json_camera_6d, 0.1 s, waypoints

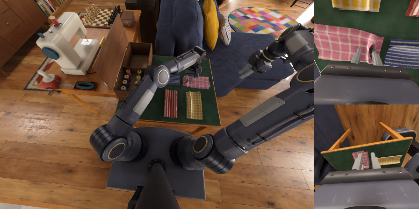R 492 -176 608, -20 39 90, -17 89 -43, 26. L 241 -189 800, 4 44 90, -100 -6 7, 32. Base. Head 6 64. Camera 656, 0 -43 -90
{"right": {"position": [0.492, -0.176, 0.608], "rotation": [0.964, 0.242, 0.111, -0.173, 0.887, -0.428], "gripper": 0.026}, "left": {"position": [0.241, -0.189, 0.800], "rotation": [-0.087, 0.897, -0.433, -0.995, -0.061, 0.074], "gripper": 0.032}, "base": [0.000, 0.000, 0.000], "head": [0.101, 1.122]}

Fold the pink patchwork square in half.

{"right": {"position": [0.491, -0.176, 0.608], "rotation": [0.965, 0.241, 0.109, -0.173, 0.888, -0.426], "gripper": 0.026}, "left": {"position": [0.235, -0.192, 0.799], "rotation": [-0.087, 0.897, -0.433, -0.995, -0.061, 0.073], "gripper": 0.045}, "base": [0.001, 0.000, 0.000], "head": [0.106, 1.117]}
